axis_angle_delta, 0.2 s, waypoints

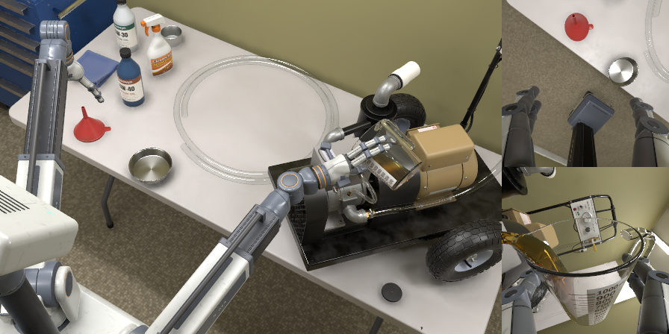R 755 -368 479, 77 -62 15, -24 -7 97, 112, tips 0 -69 145, 12 61 147, -12 59 147. L 581 514 356, 0 0 -100, 54 -84 0, 126, tips 0 75 145, 12 -74 147, -12 -74 147. Camera -203 -505 1554, 55 29 -79, 50 -86 4

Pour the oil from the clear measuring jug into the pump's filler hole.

right position: 0.0 0.1 0.2; rotation: -0.93 0.37 0.00 1.6; gripper: 9.7; thumb: 0.0 3.3 0.4; index: 0.0 -2.8 0.1; middle: 0.0 -2.9 0.1
left position: 0.0 0.0 0.0
